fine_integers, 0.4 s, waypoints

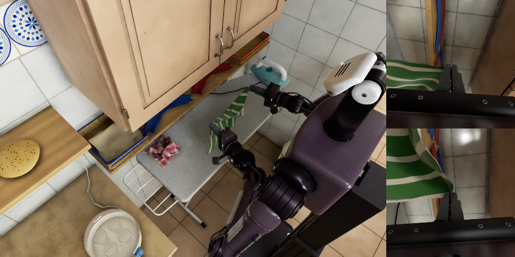R 456 -266 1216, 99 14 -8, 8 0 100, 2. L 456 26 1216, 96 -26 -8, 9 0 100, 1. Base. Camera 52 571 2140, 40 -42 -81, -74 -67 -2
45588,-26576,121646,12070,13715,12770,183,45562,2631,121569,13745,10777,9616,140,0,0,0

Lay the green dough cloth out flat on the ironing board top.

45595,-26413,121696,12057,13719,12753,0,45567,2795,121567,13730,10781,9603,0,205,-4950,15
